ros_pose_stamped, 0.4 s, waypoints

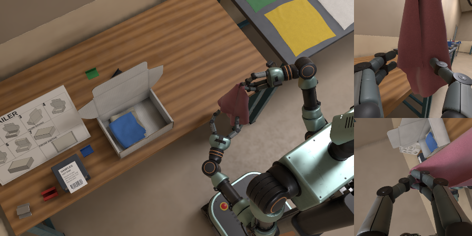R 449 -19 1141, 36 89 -28, -34 -15 -93, 0, tips 0 -4 146, 12 5 148, -12 2 146. L 420 52 962, 62 -77 17, -78 -63 -1, 65, tips 0 42 145, 12 -40 146, -12 -40 147. Base. Camera 76 652 2476, 28 -25 -93, -56 -83 6
right_pose: {position: {x: 0.4488, y: -0.0188, z: 1.1408}, orientation: {x: -0.758, y: 0.254, z: -0.039, w: 0.599}}
right_gripper: {position: 0.0000}
right_thumb: {thumb_x: 0.0000, thumb_y: -0.0036, thumb_z: 0.1456}
right_index: {index_x: 0.0115, index_y: 0.0046, index_z: 0.1481}
right_middle: {middle_x: -0.0115, middle_y: 0.0021, middle_z: 0.1461}
left_pose: {position: {x: 0.4196, y: 0.0519, z: 0.9625}, orientation: {x: 0.579, y: -0.281, z: 0.691, w: 0.329}}
left_gripper: {position: 0.0652}
left_thumb: {thumb_x: 0.0000, thumb_y: 0.0419, thumb_z: 0.1453}
left_index: {index_x: 0.0115, index_y: -0.0404, index_z: 0.1462}
left_middle: {middle_x: -0.0115, middle_y: -0.0405, middle_z: 0.1465}
base: {forward: 0.0000, left: 0.0000, turn_left: 0.000}

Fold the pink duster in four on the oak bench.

right_pose: {position: {x: 0.4487, y: -0.0184, z: 1.1409}, orientation: {x: -0.758, y: 0.255, z: -0.039, w: 0.599}}
right_gripper: {position: 0.0004}
right_thumb: {thumb_x: 0.0000, thumb_y: 0.0072, thumb_z: 0.1409}
right_index: {index_x: 0.0115, index_y: -0.0074, index_z: 0.1426}
right_middle: {middle_x: -0.0115, middle_y: -0.0035, middle_z: 0.1434}
left_pose: {position: {x: 0.4216, y: 0.0489, z: 0.9591}, orientation: {x: 0.579, y: -0.282, z: 0.691, w: 0.329}}
left_gripper: {position: 0.0656}
left_thumb: {thumb_x: 0.0000, thumb_y: 0.0421, thumb_z: 0.1453}
left_index: {index_x: 0.0115, index_y: -0.0408, index_z: 0.1463}
left_middle: {middle_x: -0.0115, middle_y: -0.0408, middle_z: 0.1465}
base: {forward: 0.0002, left: 0.0001, turn_left: 0.000}
